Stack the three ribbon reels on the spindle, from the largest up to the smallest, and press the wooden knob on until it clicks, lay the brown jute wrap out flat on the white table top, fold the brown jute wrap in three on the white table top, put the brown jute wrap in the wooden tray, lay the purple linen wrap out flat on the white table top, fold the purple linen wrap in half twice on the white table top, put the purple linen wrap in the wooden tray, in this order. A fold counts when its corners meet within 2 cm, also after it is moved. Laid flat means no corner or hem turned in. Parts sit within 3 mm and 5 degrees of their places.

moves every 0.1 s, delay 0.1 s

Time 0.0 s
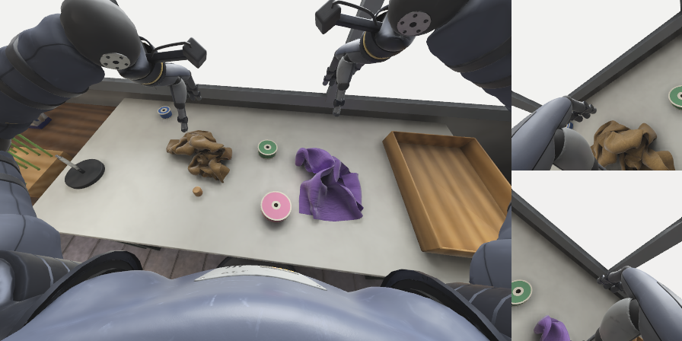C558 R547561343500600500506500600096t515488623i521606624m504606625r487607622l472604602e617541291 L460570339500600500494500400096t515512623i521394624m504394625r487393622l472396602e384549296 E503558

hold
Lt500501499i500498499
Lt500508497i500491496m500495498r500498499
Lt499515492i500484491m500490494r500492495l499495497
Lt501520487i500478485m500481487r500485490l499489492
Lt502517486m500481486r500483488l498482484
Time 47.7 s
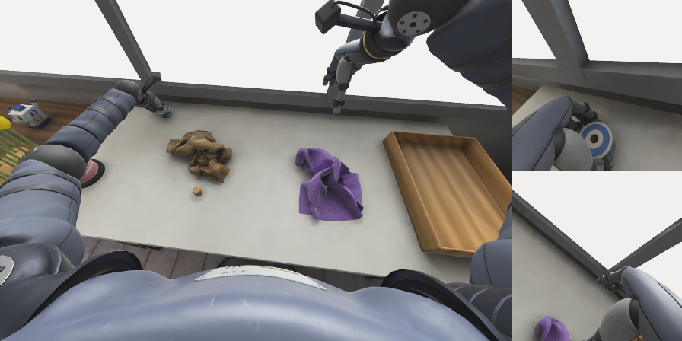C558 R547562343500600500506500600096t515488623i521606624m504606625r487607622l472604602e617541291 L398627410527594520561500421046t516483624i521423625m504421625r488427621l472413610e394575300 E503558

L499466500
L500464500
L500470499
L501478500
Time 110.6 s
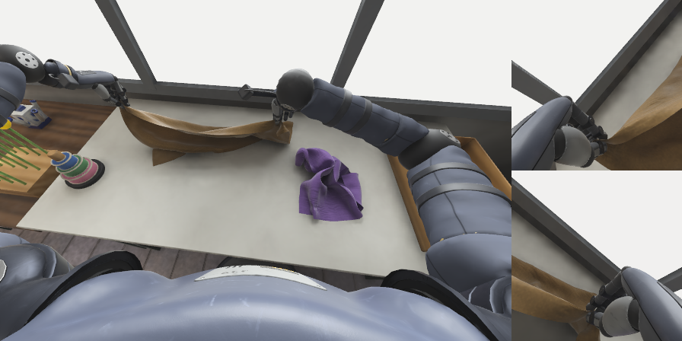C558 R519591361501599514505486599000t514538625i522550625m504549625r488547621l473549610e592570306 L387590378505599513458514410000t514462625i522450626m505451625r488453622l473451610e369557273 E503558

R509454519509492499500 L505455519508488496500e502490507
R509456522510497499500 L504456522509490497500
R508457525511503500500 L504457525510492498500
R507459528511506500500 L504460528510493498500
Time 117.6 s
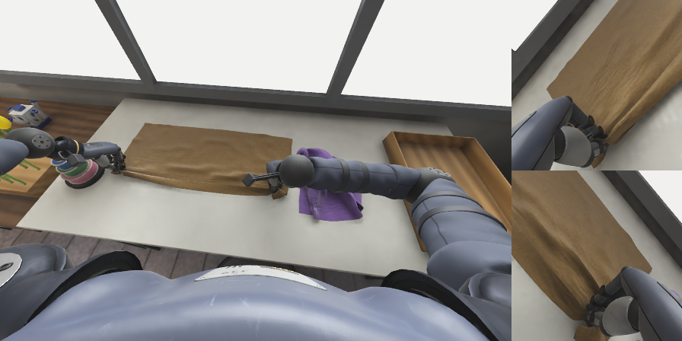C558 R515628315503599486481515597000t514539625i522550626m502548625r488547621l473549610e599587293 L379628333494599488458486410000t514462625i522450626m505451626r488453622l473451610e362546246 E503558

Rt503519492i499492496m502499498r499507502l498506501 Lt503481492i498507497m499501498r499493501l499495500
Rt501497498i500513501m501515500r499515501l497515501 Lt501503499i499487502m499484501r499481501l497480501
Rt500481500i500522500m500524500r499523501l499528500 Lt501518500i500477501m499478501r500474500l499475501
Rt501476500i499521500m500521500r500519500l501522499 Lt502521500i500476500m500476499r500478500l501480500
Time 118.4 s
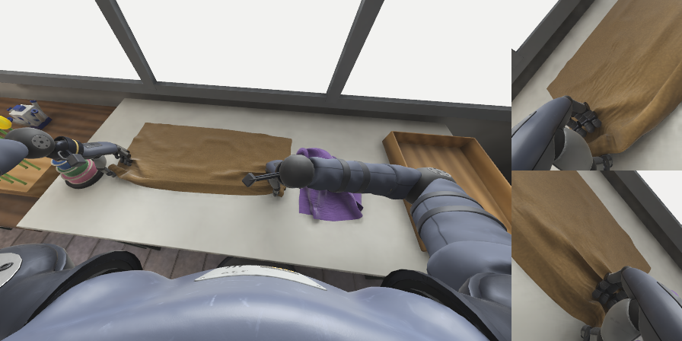C558 R515628315503599486481514597043t515518624i520577624m504575625r487573622l473577609e599587294 L379628333494599488458486410044t515482624i521422624m504425625r488425622l473424610e362546246 E503558

Rm501504501 Li500502501
Rt500504500i500504501m501503501r500498500l500498500 Lt500496500i500501503r500503500l500501500
Rt501512498i501495501m500499500r500498500 Lt501490499i500505503m500501500l500502500
Rt502521496i501489501m500496500 Lt501483497i500507501m500503500
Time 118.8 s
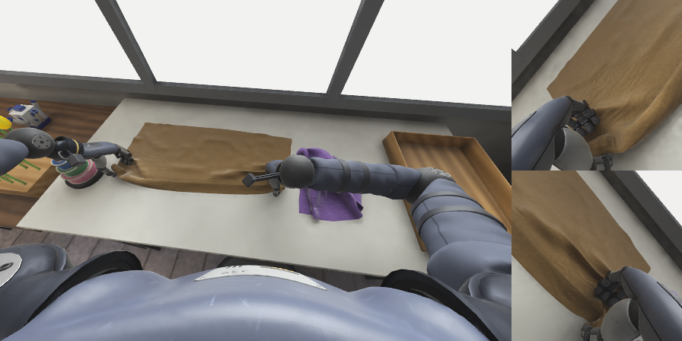C558 R515627315503599487481513597045t515520624i520582624m504578625r487575622l473577609e599587293 L379627333494599488458487410043t515480624i521419624m504425625r488425622l473423610e362546246 E503558

Rt502526492i500484499m500493499 Lt501482496i500510500m500505499l500502500
Rt501516495i500489499m500494499r500498500l500498500 Lt500490498i500507500r500502500l500503500
Rt500504500i500495500m500495500r500496500l500496500 Lt500499500i500503500m500503500r500504500l500505500
Rt498475506i501509502m500504502r500502500l500502500 Lt499504501m500503500r500505500l500505500
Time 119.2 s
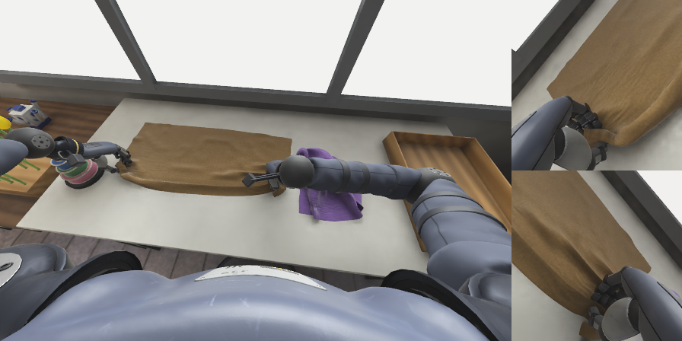C558 R515628315503599486481514597010t517544618i521567623m504571623r487573622l473575609e599588293 L379628333494599488458486410019t516463621i521428625m504430624r488428622l473426610e362546245 E503558

Ri501511502m500506502r500504500 Lt499505502i500499500m500502501
R500498500i500513502m500508502 L500499500t500505501l500502500
R500487501i500511502 L500486501t500504501i500499500r500501500
R500474501i500508501 L500472501t500502501r500502500l500502500
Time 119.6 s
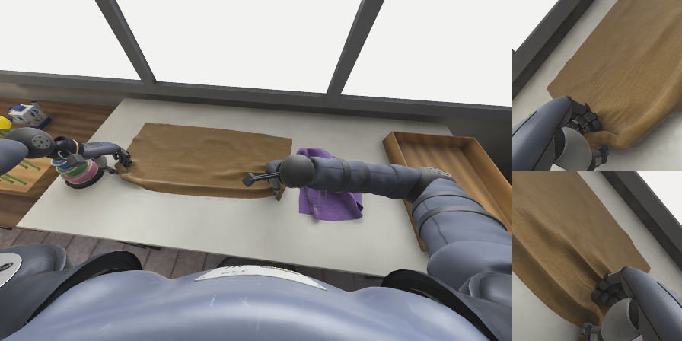C558 R516627315503599486482514597042t515520624i521577626m504576626r487576622l473577609e599587293 L379627333494599487458486411024t515469623i521427625m504432625r488432622l473430610e362546245 E503558

R500468500i500499500m500499500 L500467500t500502501
R500472499i500495499m500498499e497486510 L500472499
R500484499 L500484500t500511501i500498501m500493500r499491500l500491500
hold
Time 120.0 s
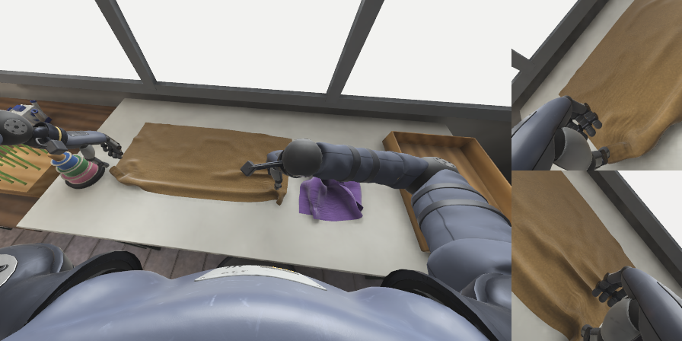C558 R515615315503599486481514597043t515519624i521577626m504576625r487576622l473577609e598583297 L379614333494599488458486410027t515471624i521427625m504432625r488434622l473432610e362544242 E503558

Ri500499500m500499500 Lm500494500r500492500
L500500500r500497500
hold
R500500500
R500500500501500500500t500503500i500496500m500496500r500496500l500497500 Lt500494500i500506500m500504500r500504500l500502500
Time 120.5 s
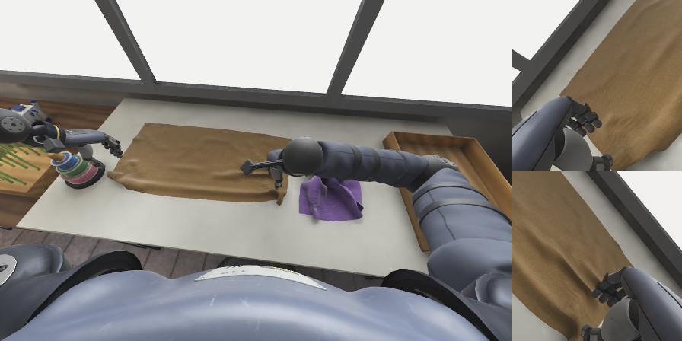C558 R515614315503599486481514597042t515519624i521576625m504575625r487576622l473577609e598582298 L379614333494599488458486410042t515481625i521425626m504425625r487424622l473423610e362544242 E503558

R501500498503503498500t500511500i500489500m500489500r500489500l500489500 L500501501503499500500t500493500m500511500r500511500l500510500
R502501495506505496500t501507500i500497500m500499500r500494500l500495500 L499501502507499500500i500506500r500507500
R502501493509507493500t500501500i500498500m500498500r500498500l500499500e486495511 L498501502511499501500t500495500i500507500m500505500r500505500l500503499
R503501491511509492500t500503500i500496500m500496500r500497500l500497500e481489516 L498501502513498501500t500498500i500502500r500503500l500503499
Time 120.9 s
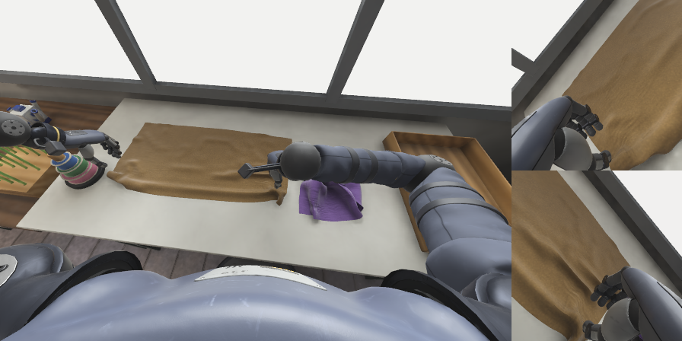C558 R516615314505599491486510598027t515526624i521568626m504568625r487568622l473570609e596582298 L379614333494600492458491410028t515475625i521431626m504434625r487433622l472430610e362543240 E503558

R502501491512510492500m500495500e477482520 L499502502514498500500t500491498i500506498m500502499
R501501491511509492500m500495500e470455530 L498502503514498500500t500497500i500502500m500501500
R502501491511509492500t500507499i500496499e458428535 L498502503514498501500t500492498i500506499m500502499
R504502492511510492500t501516495i500491497m500495498e445424528 L498503503514498501500t501487496i500508498m500504499
